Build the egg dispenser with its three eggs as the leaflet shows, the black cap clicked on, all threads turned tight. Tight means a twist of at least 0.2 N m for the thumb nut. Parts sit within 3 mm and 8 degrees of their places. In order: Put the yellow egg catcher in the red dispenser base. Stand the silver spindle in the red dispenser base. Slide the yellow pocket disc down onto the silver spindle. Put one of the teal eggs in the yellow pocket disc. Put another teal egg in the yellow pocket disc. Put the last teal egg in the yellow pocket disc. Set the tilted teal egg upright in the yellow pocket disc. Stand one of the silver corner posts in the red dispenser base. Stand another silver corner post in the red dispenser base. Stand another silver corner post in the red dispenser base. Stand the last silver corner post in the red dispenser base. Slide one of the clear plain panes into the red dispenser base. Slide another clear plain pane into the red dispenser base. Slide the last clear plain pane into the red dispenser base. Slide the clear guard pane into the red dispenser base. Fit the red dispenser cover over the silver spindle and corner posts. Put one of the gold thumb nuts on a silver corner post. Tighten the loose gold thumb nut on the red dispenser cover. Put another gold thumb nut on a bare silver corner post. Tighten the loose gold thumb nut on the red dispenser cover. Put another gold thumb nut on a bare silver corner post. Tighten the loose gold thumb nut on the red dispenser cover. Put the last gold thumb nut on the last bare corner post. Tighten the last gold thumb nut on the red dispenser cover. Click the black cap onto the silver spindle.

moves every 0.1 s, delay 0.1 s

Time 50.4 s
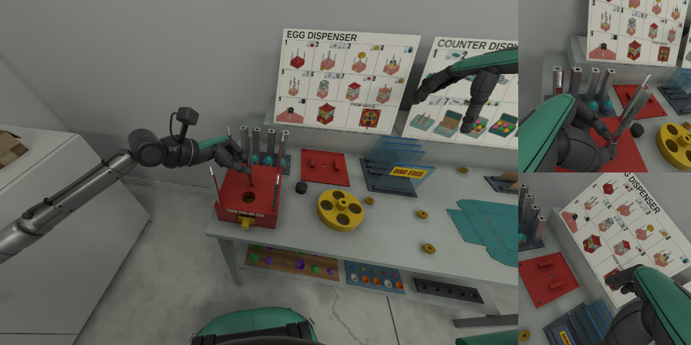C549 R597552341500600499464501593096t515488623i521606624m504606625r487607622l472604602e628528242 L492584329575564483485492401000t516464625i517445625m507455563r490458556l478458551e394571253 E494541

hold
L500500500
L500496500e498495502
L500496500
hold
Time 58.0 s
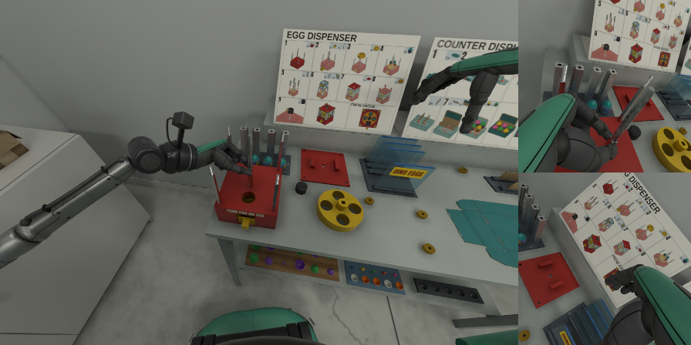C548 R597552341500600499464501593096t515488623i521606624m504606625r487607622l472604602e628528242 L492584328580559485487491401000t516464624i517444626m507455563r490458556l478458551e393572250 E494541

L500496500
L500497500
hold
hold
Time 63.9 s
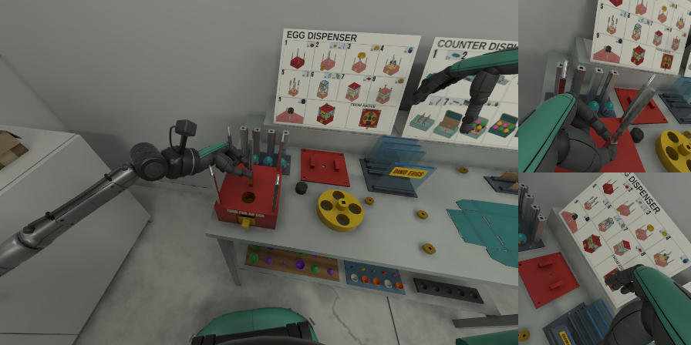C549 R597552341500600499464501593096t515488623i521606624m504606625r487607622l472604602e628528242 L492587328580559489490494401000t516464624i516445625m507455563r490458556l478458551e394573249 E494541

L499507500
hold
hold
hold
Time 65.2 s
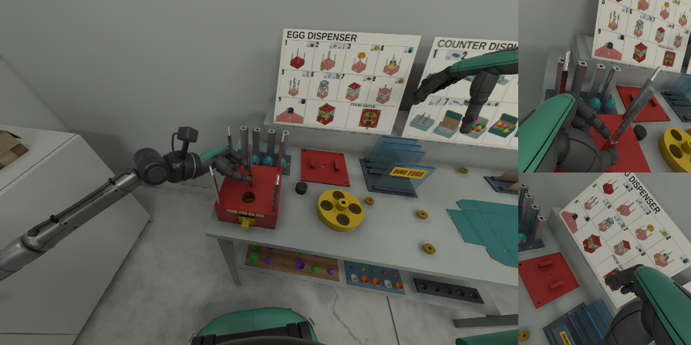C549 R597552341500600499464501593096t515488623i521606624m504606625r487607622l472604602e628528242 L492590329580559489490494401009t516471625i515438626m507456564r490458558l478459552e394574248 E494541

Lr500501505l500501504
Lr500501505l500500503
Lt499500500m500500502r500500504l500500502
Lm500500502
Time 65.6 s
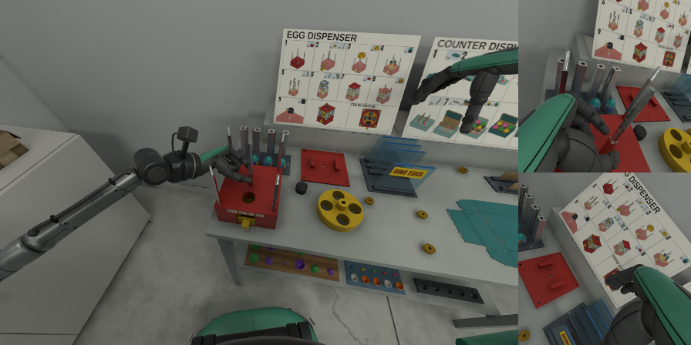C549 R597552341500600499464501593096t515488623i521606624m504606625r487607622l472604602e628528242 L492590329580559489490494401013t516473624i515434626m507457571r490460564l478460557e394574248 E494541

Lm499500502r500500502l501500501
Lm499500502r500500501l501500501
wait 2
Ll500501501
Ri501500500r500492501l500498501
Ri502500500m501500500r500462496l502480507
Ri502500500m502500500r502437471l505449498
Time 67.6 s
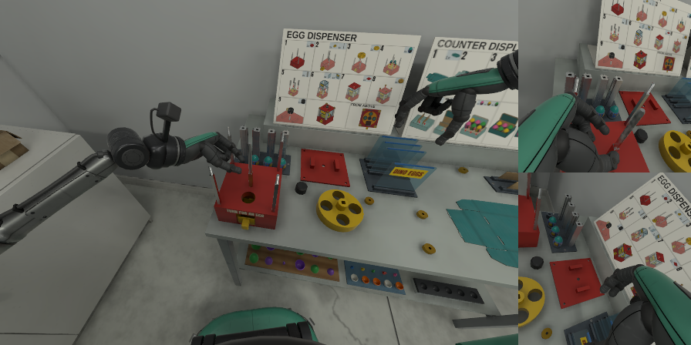C548 R589562336496599490439506579067t515505624i524585625m506589625r490540566l479539560e628529244 L484578327576564490491495401013t515473624i515433626m506457574r490460566l479461560e388567247 E494541

R471535486491471506500t500504500i500497500m500495500 L446484493502501513500
R471536485491471506500t500503500m500496500 L446484494502502513500
R471536485491471505500t500504500 L446484494502502513500
R471535485491471505500t500506500i500496500m500496500r500500499l500500499 L446484494502501513500
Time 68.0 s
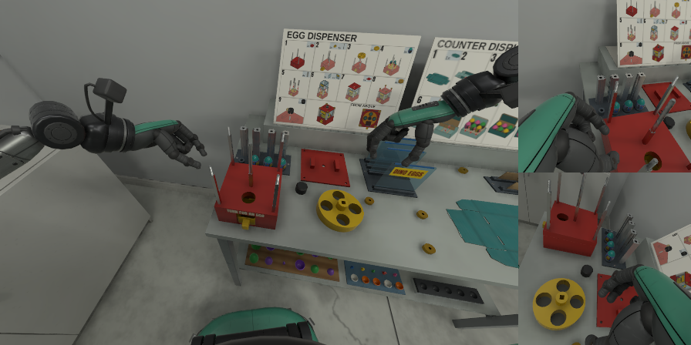C548 R576577329496597475411508545051t515513624i524578625m506579625r490540566l479539560e626533254 L462571324563577491491496401013t515473624i515433626m506457574r490460566l479461560e379554238 E494541

R471535485491472505500t500501500i500499500m500499500r500500499 L446485493502501513500
R472534486491473505500i500501500m500501500r500499500 L446485493502502513500
R474530487492475505500t500499500i500502500r500500501 L446485493502502513500
R481525490494481504500l500500501e485511523 L446485494502501513500
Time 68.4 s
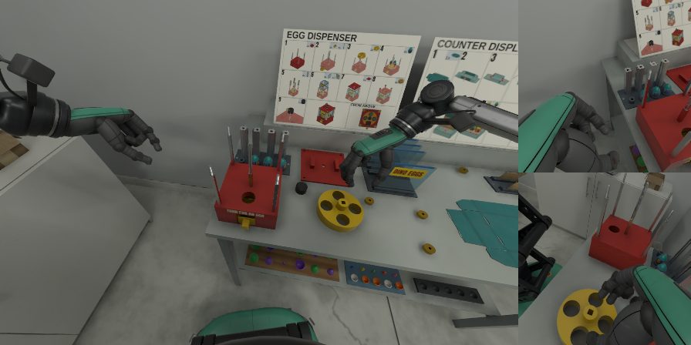C548 R566591323502593463401505509045t515516624i524576625m506577625r490540566l479539559e620540267 L441566322549587493490497401013t515473624i515433626m506457574r490460566l479461560e374542227 E494541

R489520495497490502500 L447485494502501513500
R496512498 L447484493502501513500
L447484493503501513500
R501501500 L447485493502501513500
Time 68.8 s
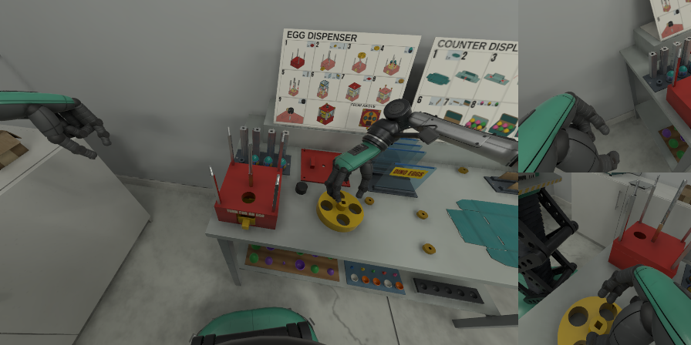C549 R559601319507590457401500486048t515516624i524578625m506578625r490540567l479539560e615543273 L415559318530595495489499401013t515473624i515433626m506457574r490460566l479461560e372531218 E494541

L447486493502501513500
L449486493502501513500
L453487494502501512500
L462489495502501510500e501497494
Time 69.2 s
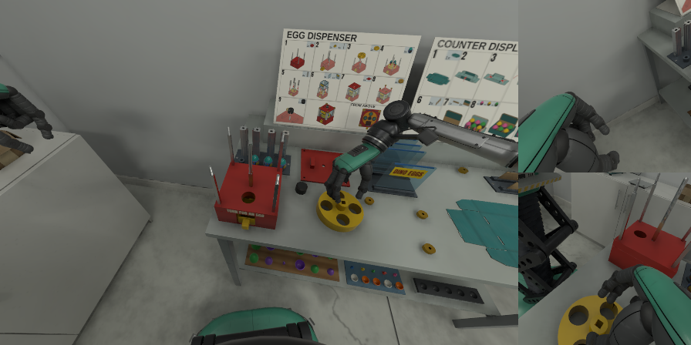C548 R559601319507590457401500486048t515516624i524578625m506578625r490540567l479539560e615543273 L392553315511599498487500401013t515473624i515433626m506457574r490460566l479461560e373522210 E494541

L472492496501500507500e501498496
R500499500500499500500 L483496498501500504500e501497497
L493499499500500502500
hold
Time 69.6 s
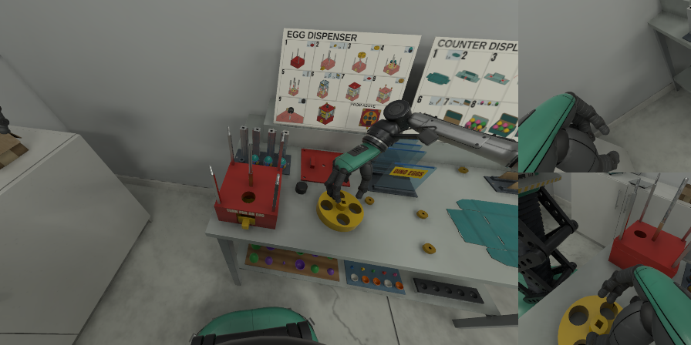C549 R559601319507590457401501485048t515516624i524578625m506578625r490540567l479539560e615543273 L379549313501600500487500401013t515473624i515433626m506457574r490460566l479461560e374520208 E494541

hold
hold
R500506500
R500512501
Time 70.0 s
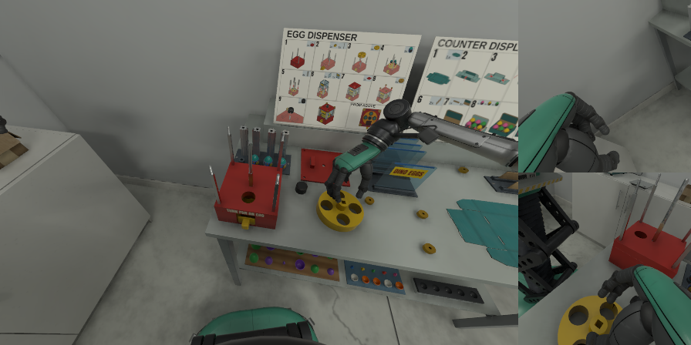C549 R559601319507590457401500485048t515516624i524578625m506578625r490540567l479539560e615543273 L379549313500600500487500401013t515473624i515433626m506457574r490460566l479461560e374520208 E494541

R501516502
R502517502500500499500
R502515501
R500511501
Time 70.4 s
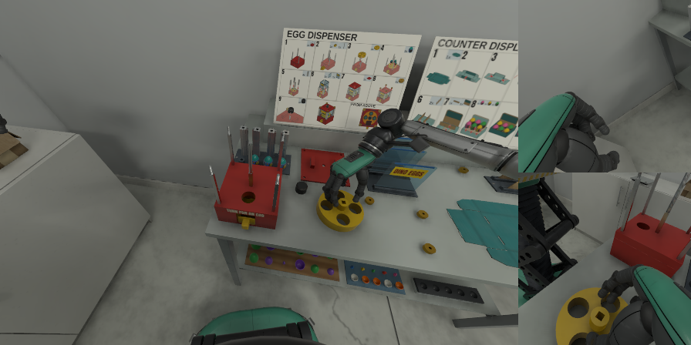C549 R560608320508590457401501485048t515516624i524578625m506578625r490540567l479539560e614545274 L379549313500600500487500401013t515473624i515433626m506457574r490460566l479461560e374520208 E494541

R500506501
hold
L500500500
Rt500503500i500497500m500497500
Rt500505500i500495500m500495500
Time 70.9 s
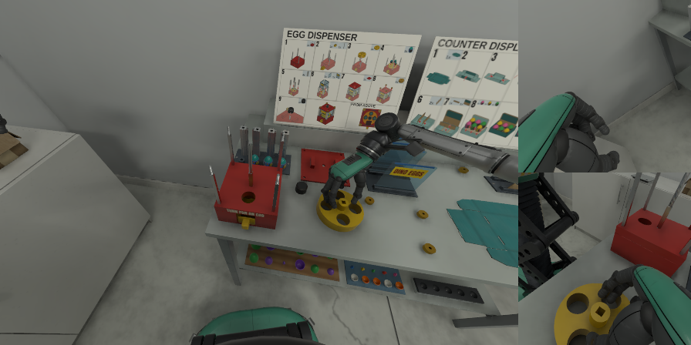C549 R560610320508590457401501485048t515516624i524578625m506578625r490540567l479539560e613546275 L379549313500600500487500401013t515473624i515433626m506457574r490460566l479461560e374520208 E494541

Rt500505500i500495500m500495500
Rt500505500i500495500m500495500
Rt500504500i500495500m500495500
Rt500504500i500495500m500495500
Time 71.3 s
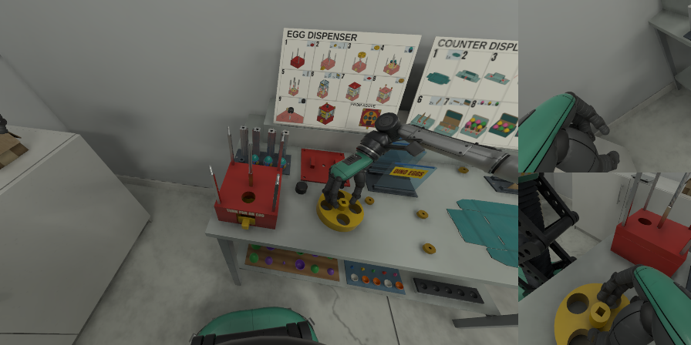C549 R560610320508590457401501485037t515521624i524572625m506573625r490540567l479539560e613546275 L379549313500600500487500401013t515473624i515433626m506457574r490460566l479461560e374520208 E494541

Rt500504500i500495500m500495500
Rt500504500i500495500m500495500
Rt500504500i500495500m500495500
Rt499505500i500501500m500495500
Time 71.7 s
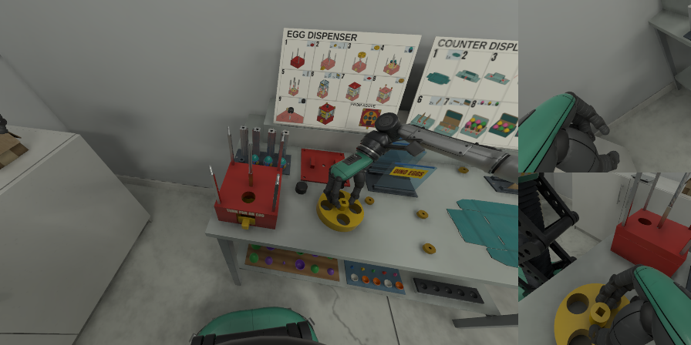C549 R560610320508590457401501485026t516525624i524566626m506566625r490540567l479539560e613546275 L379549313500600500487500401013t515473624i515433626m506457574r490460566l479461560e374520208 E494541

Rt499502500i500502500m500495500
Rt500505499i499496499m500498499r500500499
Rt501515496i499490498m500493497r500500497l500500498
Rt501517495i499490498m500493496l501500497
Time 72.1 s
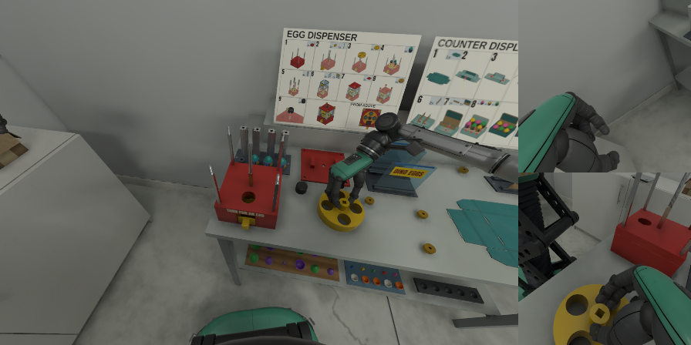C549 R560610320508590457401501485022t515527625i524566625m506563626r490540567l479539560e613546275 L379549313500600500487500401013t515473624i515433626m506457574r490460566l479461560e374520208 E494541

Rt502519494i499491497m500491496r500500497
Rt502520494i498490497r500500497l501501497
Rm499490496r500500497
Rt502520493r500500497l500500498
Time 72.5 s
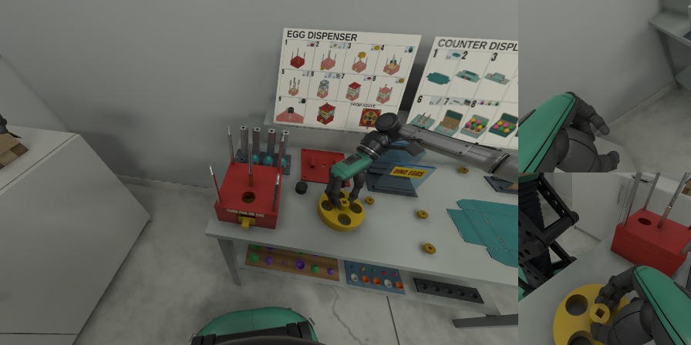C549 R560610320508590457401501485020t515529624i524564625m506563625r490540563l479539557e613546275 L379549313500600500487500401013t515473624i515433626m506457574r490460566l479461560e374520208 E494541

Rt503521493i499489497r500500497l500500498
R500498500t503522492m500489495l500500498
R500490500r500501497l500501498
R500478500t503522492i498488496l500501498
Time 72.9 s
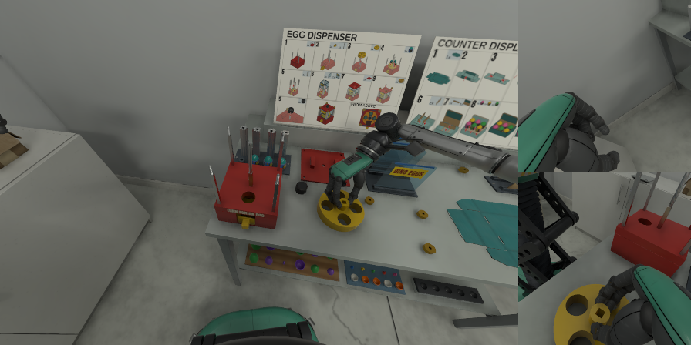C549 R560610320508590457401501485019t515529624i524564625m506563625r490540560l479540554e613546275 L379549313500600500487500401013t515473624i515433626m506457574r490460566l479461560e374520208 E494541

R500464500t503522492l500501498
R499453500t503524491i497486495m499487494r500501499
R498447500t504526491m499486494l500501499e504483498
R495445500r499501499e501484502
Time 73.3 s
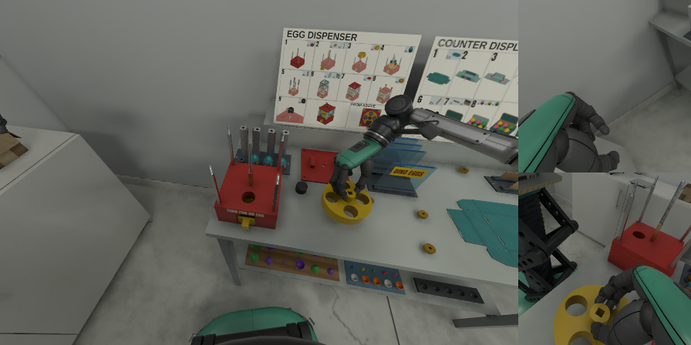C549 R560596320508590457401501485019t515530624i524564626m506563625r490541557l478541551e615543273 L379549313500600500487500401013t515473624i515433626m506457574r490460566l479461560e374520208 E494541

R487446501i498485495r499501499e497486507
R477450503t504526490
R466456505
R458464506
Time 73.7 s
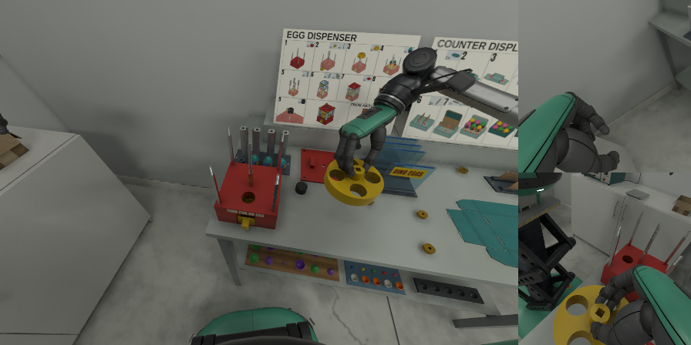C548 R554574321508590458401501485019t515529624i523564626m505562625r490542556l478542551e614537276 L379549313500600500487500401013t515473624i515433626m506457574r490460566l479461560e374521208 E494541

R453470506499501500500
R451473506
R451474506500501500500e473490525
R450474507e471487524
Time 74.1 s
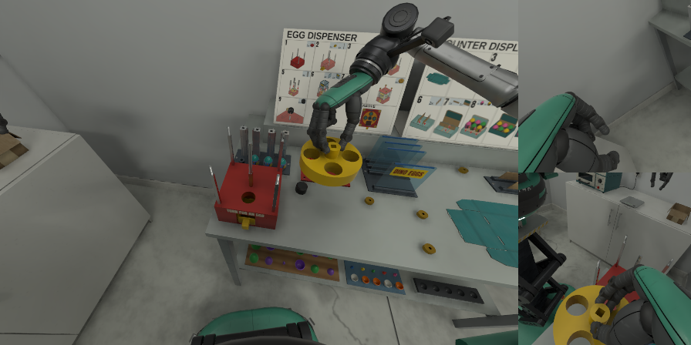C549 R535560323508590457401501486019t516530624i523564626m505563625r490542556l478542551e605535286 L379549313500600500487500401013t515473624i515433626m506457574r490460566l479461560e374521208 E494541

R450474507501501500500
R450475507
R451474507500502501500
R453476506
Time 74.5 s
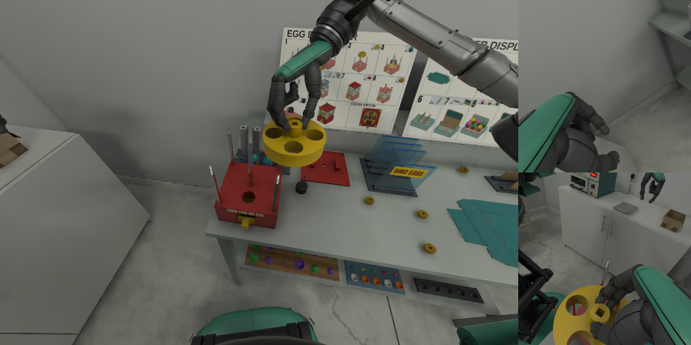C549 R514549326507590457401502487019t516530624i523564626m505563625r490542556l478542551e590529296 L379549313500600500487500401013t515473624i515433626m506457574r490460566l479461560e374520208 E494541

R460483505e469487511
R469492503
R483505502
R493515501t502526491r500501500
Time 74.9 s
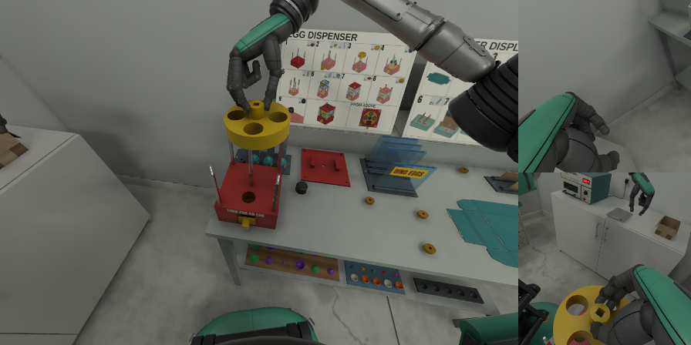C549 R496542328506590456401501488019t516530624i523564626m505563625r490542556l478542551e576524302 L379549313500600500487500401013t515473624i515433626m506457574r490460566l479461560e374520208 E494541

R499518501
R501516501
R501509500
R500503499
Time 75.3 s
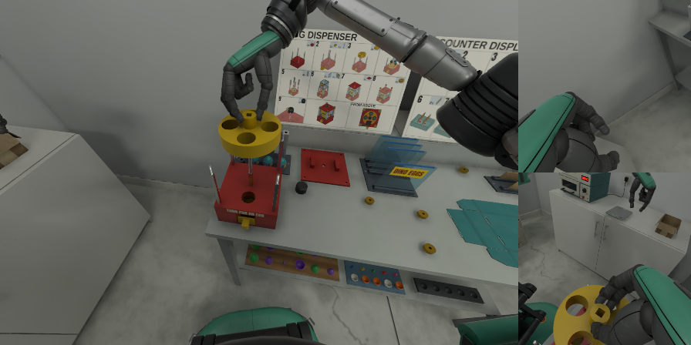C549 R494548328506590457401501488019t515530624i523564626m505563626r490543556l478542551e576528302 L379549313500600500487500401013t515473624i515433626m506457574r490460566l479461560e374520208 E494541

hold
hold
R500501500500502502500
R500503501500504504500
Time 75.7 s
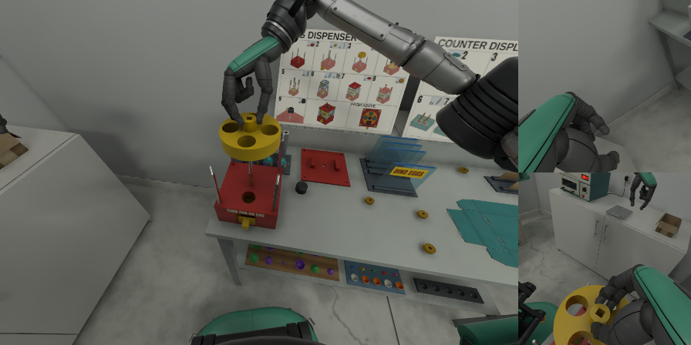C549 R494550328506590457401501488019t515529624i523564626m505563626r490543556l478542551e576528302 L379549313500600500487500401013t515473624i515433626m506457574r490460566l479461560e374520208 E494541

R501505501
R501506500
R500506499
R500506500
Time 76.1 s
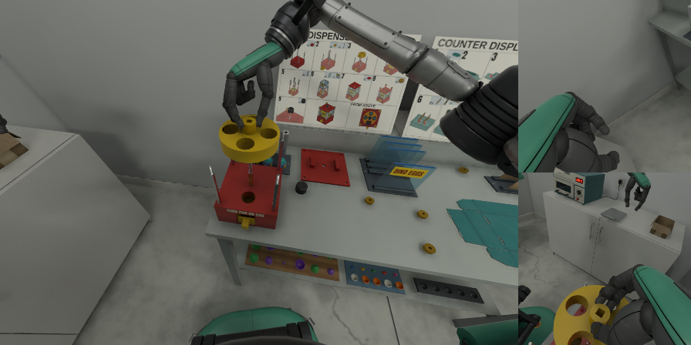C549 R494552329501590457400498492019t515529624i523564626m505563626r490543556l478542551e578530302 L379549313500600500487500401013t515473624i515433626m506457574r490460566l479461560e374520208 E494541

hold
R500501500
hold
hold
R500509499
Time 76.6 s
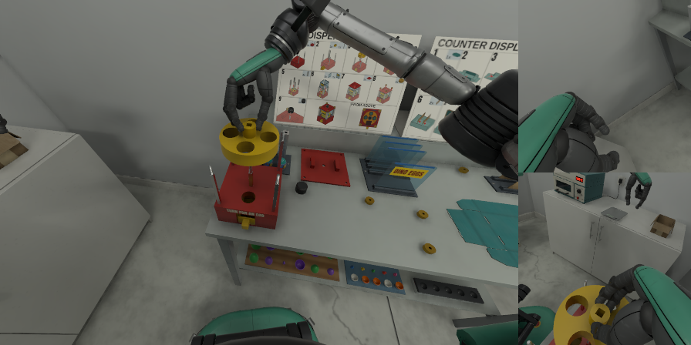C549 R494554329501590456400498492019t515529624i523564626m505563626r490543556l478542551e579531302 L379549313500600500487500401013t515473624i515433626m506457574r490460566l479461560e374520208 E494541

R500519500
R501528500e504510498
R501533500e504511498
R501534500e503513498
